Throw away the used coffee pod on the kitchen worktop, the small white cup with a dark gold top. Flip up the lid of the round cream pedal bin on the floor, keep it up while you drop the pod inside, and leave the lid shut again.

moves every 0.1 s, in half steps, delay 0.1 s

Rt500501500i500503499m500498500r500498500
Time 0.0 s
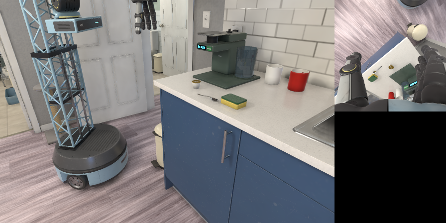C526 R473517531500600500520500598152t500408676i530590678m500590678r470590678e396383590

Rt500492495i500515493m500499499r500499499
Rt500504502m500485505r500485505
Rt500506502i500514492m500485504r500485504
Ri500514491m500484504r500484504
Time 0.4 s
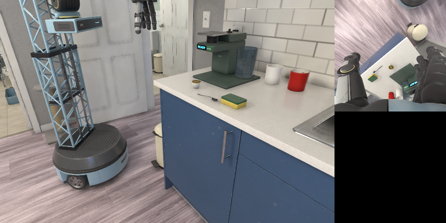C526 R473517531500600500520500598152t500406675i530603673m500583680r470583680e396383590

Ri500514491m500490502r500490502
Rt500505501i500513490m500492501r500492501
Rt500505501i500513489m500493500r500493500
Rt500505501i500509492m500494500r500494500
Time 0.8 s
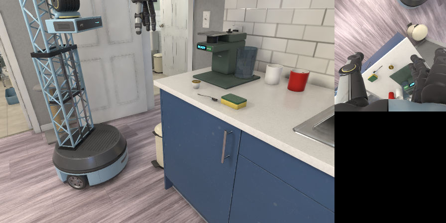C526 R473517531500600500520500598131t500415678i530618662m500569683r470569683e396383590

Rt500506502m500495500r500495500
Rt500506501m500494499r500494499
Rt500506501
Rt500505501m500495499r500495499
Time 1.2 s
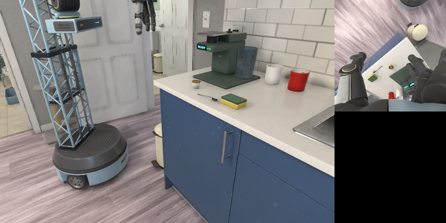C526 R473517531500600500520500598116t500421679i530626655m500561683r470561683e396383590

Rt500505501m500495499r500495499
R513508499500496500500t500505500m500494499r500494499
R535522496500488500500m500494499r500494499
R561540493500482500500t500505500m500495499r500495499
R579552489500476500500t500506500m500495499r500495499
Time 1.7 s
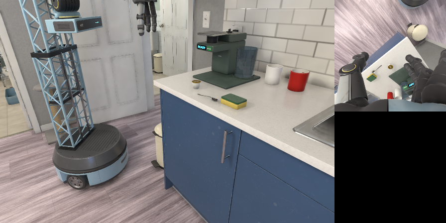C526 R476519531500600500516500599103t500428680i530626655m500553681r470553681e398385588

R588556489500472500500t500506500m500495498r500495498
R591558489499472499500t500506500m500496498r500496498
R591560489499472499500t500506500m500496498r500496498
R591560489499470499500t500506499
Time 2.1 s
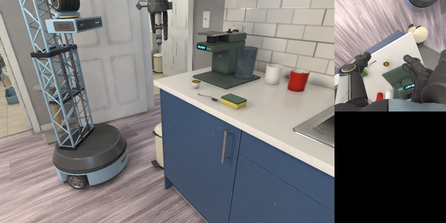C526 R493530528500600500497500600090t500434680i530626655m500547679r470547679e411399580

R592558487500470497500t500506499
R592558487500472497500t500506499
R591558489499472499500t500506499
R591560489499472499500t500507499
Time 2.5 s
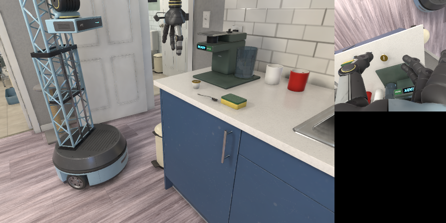C526 R513542525500600501476499597081t500441679i530626655m500545678r470545678e424417574

R585564489499474499500t500506498
R575572490499476499500t500506498
R558580493500482497500t500506498
R540584494499488496500t500506498
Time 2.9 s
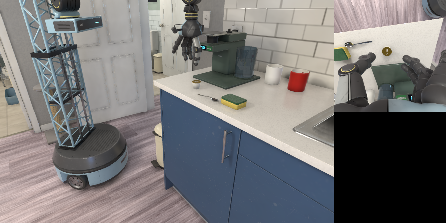C526 R530556523499600501458499591074t500448678i530626655m500545678r470545678e436441571

R524576496497492497500
R510560499t500503499
R503536500
R500514500
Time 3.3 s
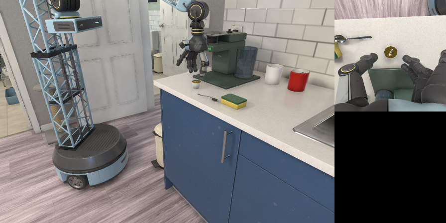C526 R536572522499600500452500588068t500453676i530626655m500545678r470545678e441457570

hold
hold
R500502500t500501500
R499516499
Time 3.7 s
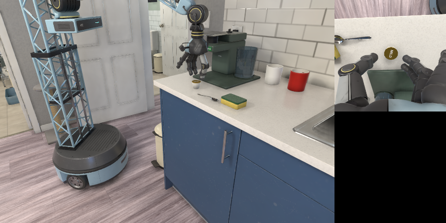C526 R536574523500600500452500588068t500454675i530626655m500545678r470545678e441458570

R497532500
R499542501
R499542501501500499500
R499538501
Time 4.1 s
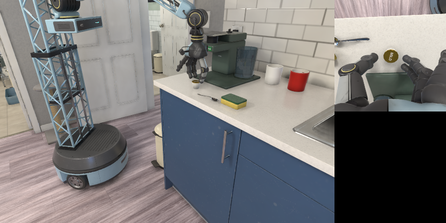C526 R536579522500600500452500588067t500455676i530626655m500545678r470545678e442462570

R500532500
R499520501
hold
R500498500
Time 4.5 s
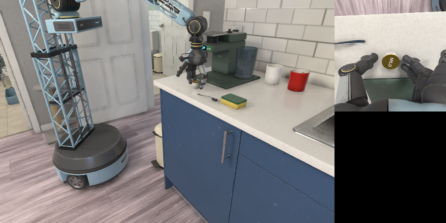C526 R536586523500600500452500588067t500455676i530626655m500545678r470545678e442466569

hold
Rt500510499m500494500r500494500
Rt500506501m500497501r500497501
Rt500506501m500497501r500492499
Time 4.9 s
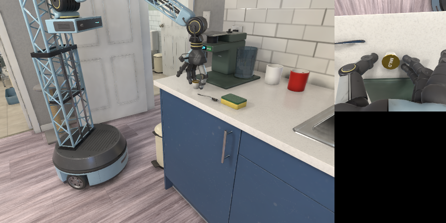C526 R536586523500600500452500588065t500456675i530626655m500544678r470544678e442466569

Rt500505501m500497501r500492499
Rt500506501m500497501r500492499
Rt500507501m500497501r500492499
Rt500506501m500497501r500493499
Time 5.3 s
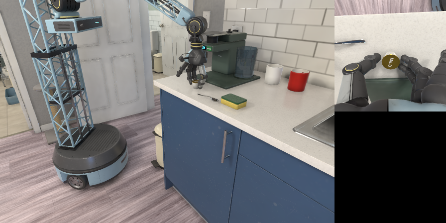C526 R536586523500600500452500588053t500463677i530626655m500540679r470535677e442466569

Rt500507500m500496501r500493498
Rt500507500m500495500r500493498
Rt500508500m500495500r500493499
Rt500508499m500494500r500494499
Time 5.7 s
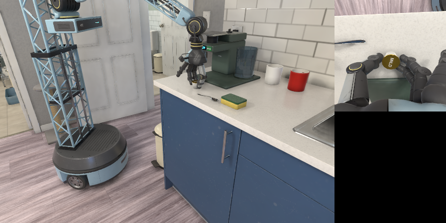C526 R536586523500600500452500588042t500470677i530626655m500536680r470527676e442466569

Rt500508499m500495500r500495499
Rt500509499m500494500r500494499
Rt500509498m500494499
Rt500510497r500495499
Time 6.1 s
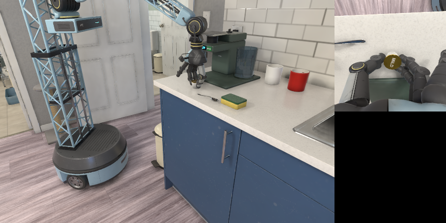C526 R536586523500600500452500588035t500476677i530626655m500534681r470522675e442466569

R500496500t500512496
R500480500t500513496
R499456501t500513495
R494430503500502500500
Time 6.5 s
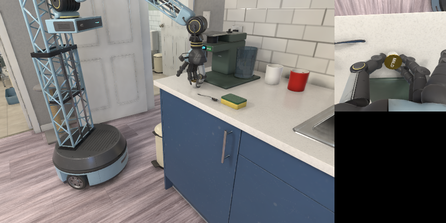C526 R536585523500600500452500588034t500478677i530626655m500535681r470522675e442465569

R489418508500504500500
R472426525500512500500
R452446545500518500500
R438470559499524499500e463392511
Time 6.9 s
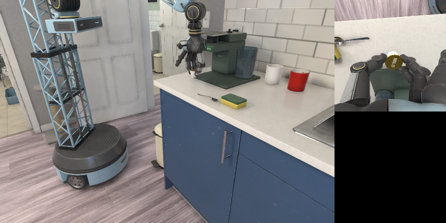C526 R533570525501600500456501590034t500480676i530626655m500536681r470523676e439449570

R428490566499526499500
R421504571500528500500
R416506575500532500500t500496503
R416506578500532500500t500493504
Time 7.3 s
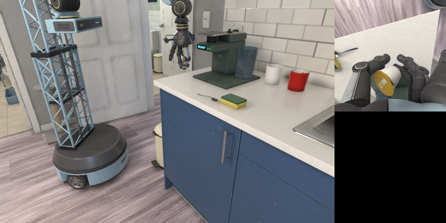C526 R519567538503600498473502596017t500489673i530626655m500529680r470517674e431427575

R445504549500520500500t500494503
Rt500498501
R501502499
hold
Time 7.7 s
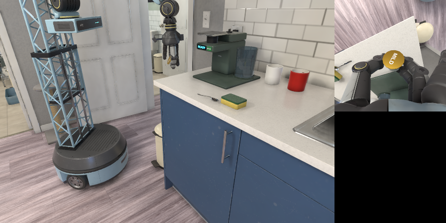C526 R507567549503600497488504599022t500483676i530626655m500528680r470517674e428417581

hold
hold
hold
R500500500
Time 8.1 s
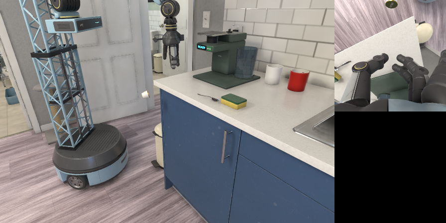C526 R507568549503600498488503599022t500483676i530626655m500528680r470517674e429417580

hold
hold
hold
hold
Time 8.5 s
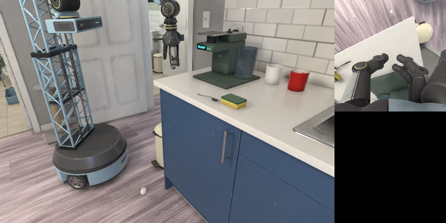C526 R507568549503600498488503599022t500483676i530626655m500528680r470517674e429417580

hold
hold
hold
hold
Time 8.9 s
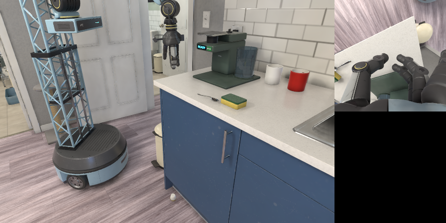C526 R507568549503600498488503599022t500483676i530626655m500528680r470517674e429417580

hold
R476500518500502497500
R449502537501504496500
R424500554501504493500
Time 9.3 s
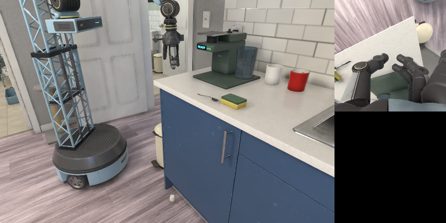C526 R506568550503600498488503599022t500483676i530626655m500528680r470517674e428416581

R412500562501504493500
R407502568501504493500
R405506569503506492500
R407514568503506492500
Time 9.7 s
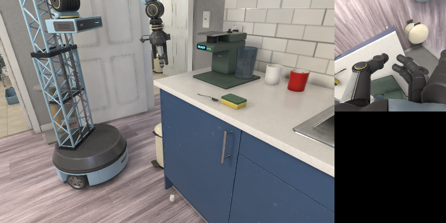C526 R489568562509600498492503600022t500483676i530626655m500528680r470517674e421404585

R407524565503506492500
R412540562503506492500
R419556558503506492500
R429576548504506493500
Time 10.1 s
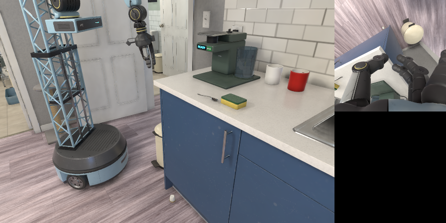C526 R470573576516599498497502600022t500483676i530626655m500528680r470517674e417398589

R442588541504506493500
R453596530501504493500e554576475
R465596521501504493500e554584472
R479580513e542576475
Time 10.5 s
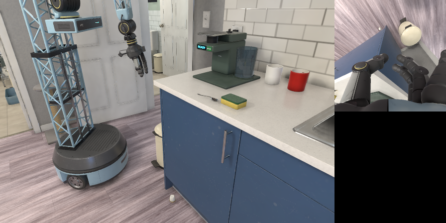C526 R457591585521598499501500600022t500483676i530626655m500528680r470517674e426409586

R487558507500502497500
R494530503
hold
hold
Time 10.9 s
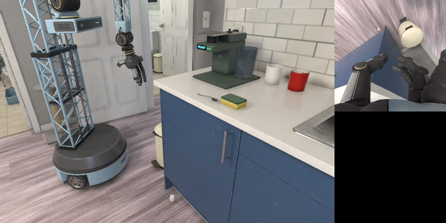C526 R454605587524597499502500600022t500483676i530626655m500528680r470517674e433422582

hold
hold
hold
R500504500
R500512500e497514494
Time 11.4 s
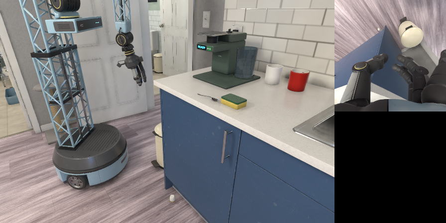C526 R454604587524597499502500600022t500483676i530626655m500528680r470517674e433421582

R500522500e497522494
R500530500e497530497
R500536500e500538500
R500546500e503546500
